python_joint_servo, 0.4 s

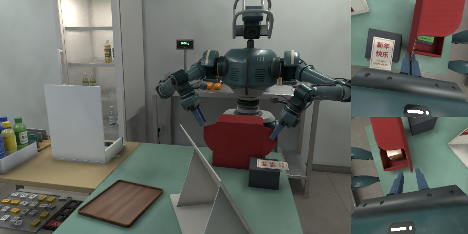R joints 64 36 -50 84 89 -93 -49, 525 -141 201, -2 48 -88, 100 2 -1, 32. L joints 71 45 -70 89 98 -75 -50, 515 151 159, 2 -49 -87, -100 -2 -1, 3. Torso joints 413. Base. Camera 1738 147 559, -91 -31 -26, -32 95 -1
right.servo_j([1.121, 0.620, -0.869, 1.472, 1.545, -1.624, -0.861])
right.gripper.move(0.032)
left.servo_j([1.232, 0.781, -1.226, 1.549, 1.705, -1.315, -0.871])
left.gripper.move(0.003)
torso.move(0.413)
base.move(0.000, 0.000, 0.000)

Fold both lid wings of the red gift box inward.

right.servo_j([1.066, 0.603, -0.917, 1.492, 1.503, -1.536, -0.840])
right.gripper.move(0.020)
left.servo_j([1.233, 0.781, -1.227, 1.549, 1.704, -1.315, -0.871])
